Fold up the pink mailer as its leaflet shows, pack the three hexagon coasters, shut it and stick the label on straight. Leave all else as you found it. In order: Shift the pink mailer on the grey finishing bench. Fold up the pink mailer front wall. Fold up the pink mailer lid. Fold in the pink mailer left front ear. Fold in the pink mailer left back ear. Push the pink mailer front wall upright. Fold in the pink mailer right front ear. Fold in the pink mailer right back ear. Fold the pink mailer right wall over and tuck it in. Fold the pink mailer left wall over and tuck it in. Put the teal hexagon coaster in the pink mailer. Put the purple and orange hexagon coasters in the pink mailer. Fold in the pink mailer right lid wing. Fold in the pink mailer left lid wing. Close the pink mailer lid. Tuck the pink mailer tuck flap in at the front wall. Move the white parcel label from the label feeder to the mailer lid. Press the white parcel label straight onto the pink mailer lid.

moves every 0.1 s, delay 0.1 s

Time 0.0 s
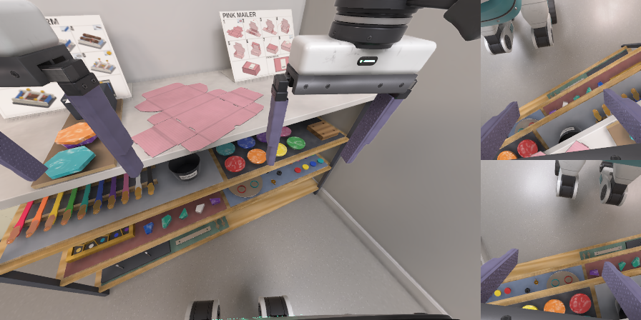C546 R528554303500600500400500494128e599498283 L442547289500600500400500494128e385484240

hold
R500498500 L500498500
R500492500e500492500 L500492500e500492500
R500484500e500483500 L500484500e500483500
R500478500e500478500 L500478500e500479500
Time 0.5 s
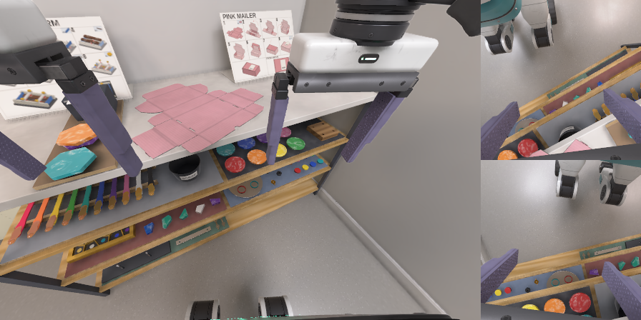C546 R528554303500600500400500494128e599498283 L442546289500600500400500494128e385484240

R500474500e499478500 L500474500e501478499
R500476500e499479500 L500476500e501479500
R500479500e500480500 L500479500e500480500
R500481500e500480500 L500482500e500480500
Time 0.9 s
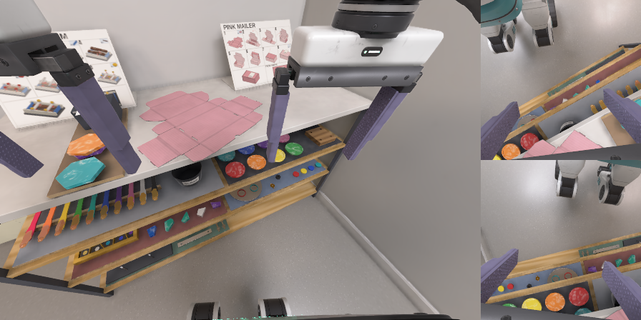C546 R528552303500600500400500494128e599499283 L442545289500600500400500494128e385485240

R500481500e500480500 L500481500e500480500
R500481500e500480500 L500480500e500480500
R500481500e500480500 L500481500e500480500
R500483500e501481501 L500484500e499481501
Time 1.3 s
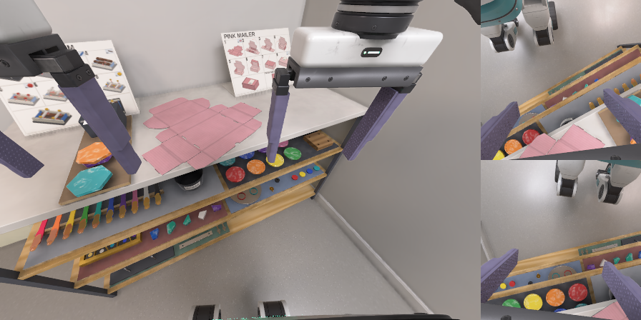C546 R528552303500600500400500494128e599498283 L442545289500600500400500494128e385484240

R500489500e501485501 L500489500e499484501
hold
hold
hold
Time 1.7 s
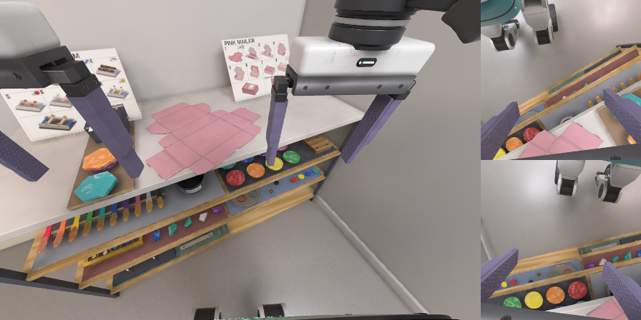C546 R528554303500600500400500494128e599498283 L442547289500600500400500494128e385484240

hold
hold
B500500498
B500500490
B500500478
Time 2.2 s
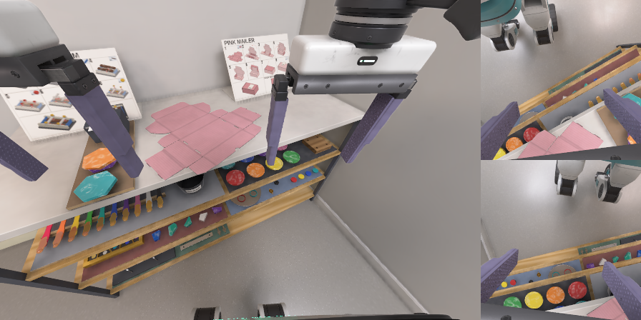C546 R528554303500600500400500494128e600498282 L442547289500600500400500494128e385484241

B500500464
R501500500 B500500451
B500500441
R501500499 L501499500 B500500434
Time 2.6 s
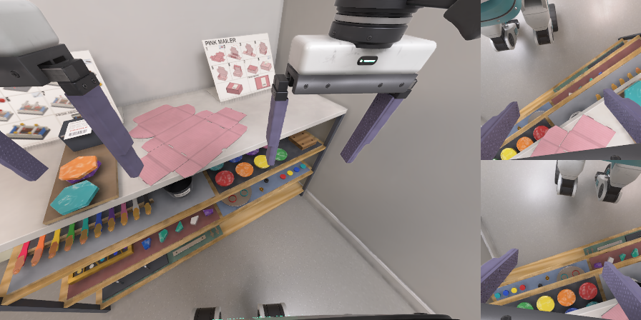C546 R528554303500600500400500494128e601498280 L442547289500600500400500494128e386484243

B500500430
L501500500 B500500429
B500500430
B500500435
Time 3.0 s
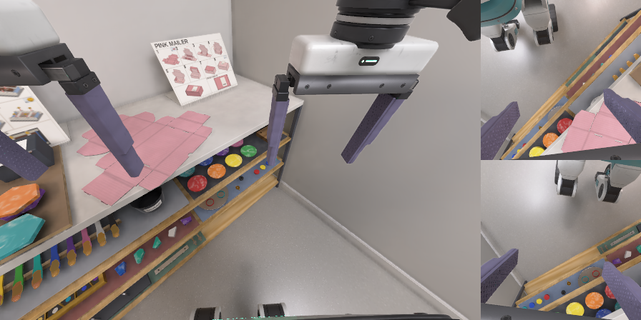C546 R528554303500600500400500494128e601498280 L443547289500600500400500494128e386484243

B500500443
B500500453
L499500500 B500500465
B500500479
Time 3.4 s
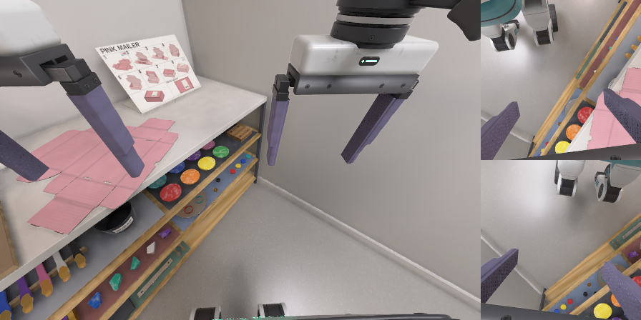C546 R528554303500600500400500494128e600498282 L443547289500600500400500494128e386484241

R499500500 B501500492
L499500499 B507500500
R499500501 L499500500 B518500502
B531500501
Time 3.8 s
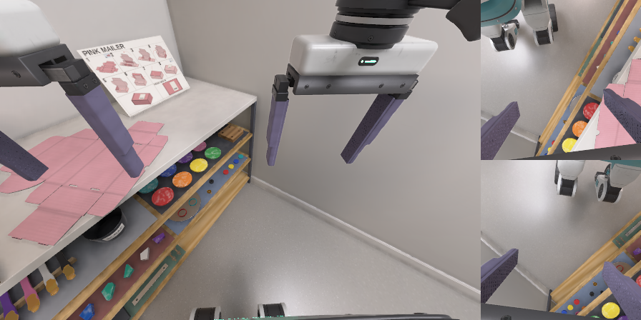C545 R528554303500600500400500494128e599498285 L442547289500600500400500494128e385484242

B543500500
B551500500
B557500500
B561500500
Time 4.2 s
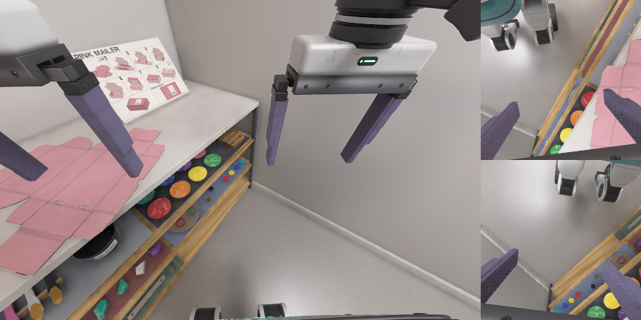C546 R528554303500600500400500494128e599498286 L442547289500600500400500494128e385484244

B563500500
B561500500
B557500501
B551500501
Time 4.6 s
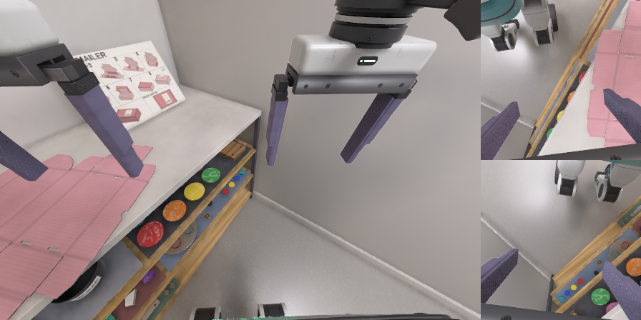C546 R528554303500600500400500494128e599498286 L442547289500600500400500494128e385484243

B543500500
B533500500
B522500500
B510500500
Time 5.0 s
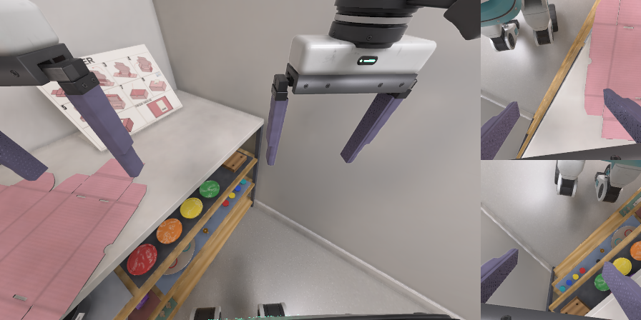C546 R528554303500600500400500494128e599498283 L442547289500600500400500494128e385484241

B501500504
B498500513
B499500523
R499500501 B501500533
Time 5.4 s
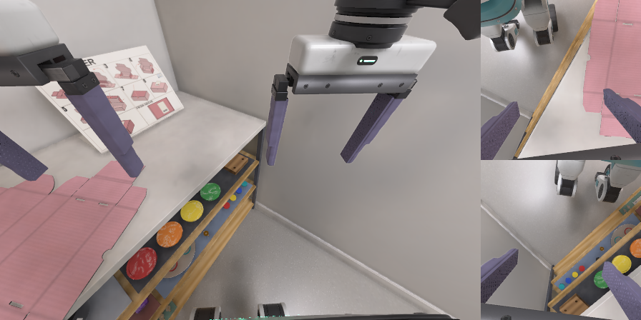C546 R528554303500600500400500494128e598498284 L442547289500600500400500494128e385484239

L499500500 B501500543
B501500551
B500500558
R499500500 B500500565
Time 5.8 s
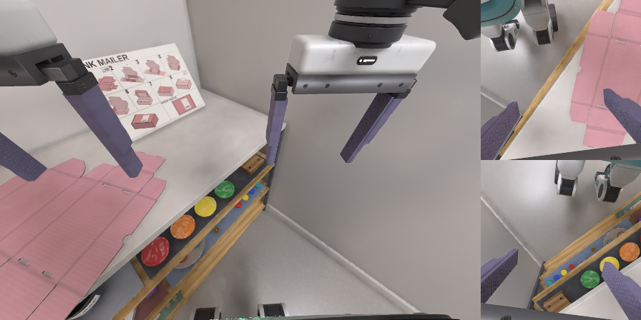C546 R528554303500600500400500494128e599498283 L442547289500600500400500494128e385484240

B500500570
B500500574
B500500576
B500500578
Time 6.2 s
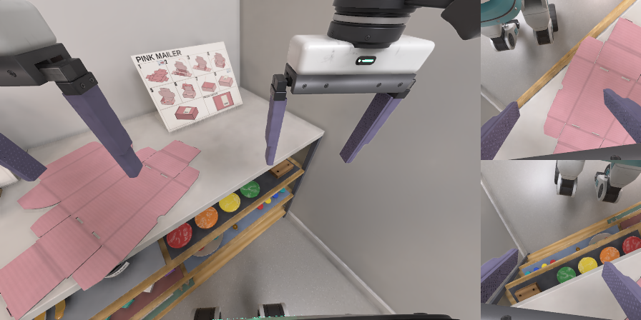C546 R527554303500600500400500494128e597498286 L442547289500600500400500494128e384484236

B500500577
B500500575
B500500572
B500500568
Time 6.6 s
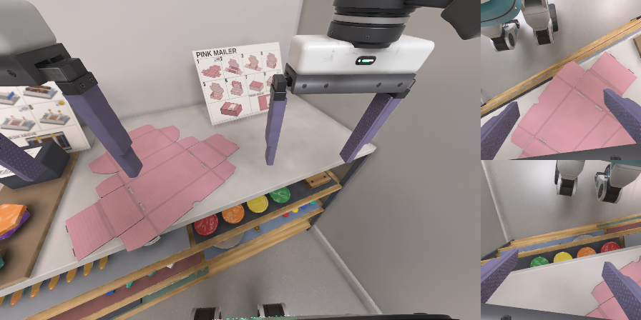C546 R527554303500600500400500494128e597498286 L442547289500600500400500494128e384484237

B500500562
B500500555
B500500547
B500500538
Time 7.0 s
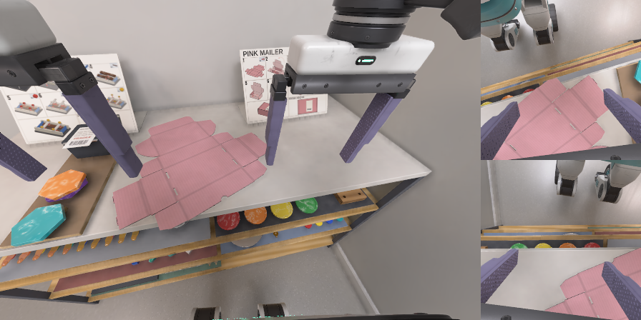C546 R527554303500600500400500494128e598498285 L442547289500600500400500494128e385484238

R501500500 B500500528
B500500518
B500500509
R501500500 L501500501
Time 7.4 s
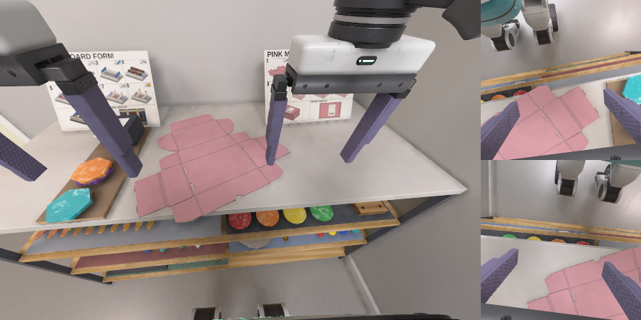C546 R528554303500600500400500494128e599498283 L442547289500600500400500494128e385484240

hold
hold
hold
hold
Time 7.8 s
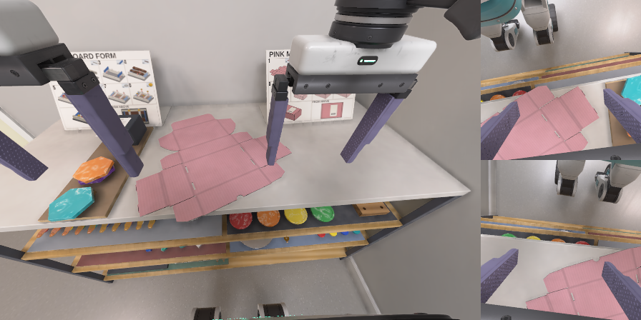C546 R528554303500600500400500494128e599498283 L442547289500600500400500494128e385484240

L499500500
L497500501501498500500
L493499501501495500500
L488499502502492499500
L484499503502489499500e492505487
